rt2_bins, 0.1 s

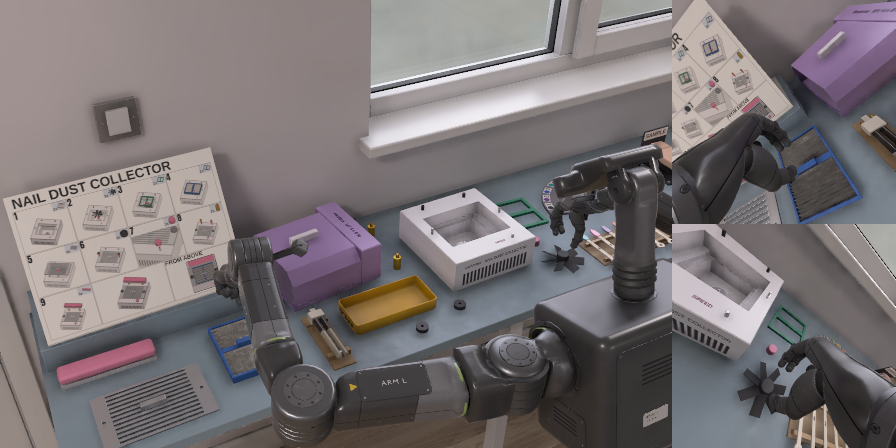R 508 -260 73, 0 -1 -100, 100 -8 0, 43, tips 15 18 124, 23 76 125, 6 76 125, -10 40 66, -21 39 60. L 562 499 115, 0 0 -100, -100 -1 0, 29, tips 15 -25 124, 23 -69 125, 6 -69 125, -10 -40 66, -21 -39 59. Base. Camera -550 809 1099, 75 -34 -57, -43 -90 -2

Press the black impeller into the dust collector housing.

0 128 128 128 128 128 128 139 128 128 128 128 128 128 128 128 128 128 128 128 128 128 128 128 129 122 128 128 128 178 128 128 128 128 128 128 128 128 128 128 128 128 128 128 128 128 128 128
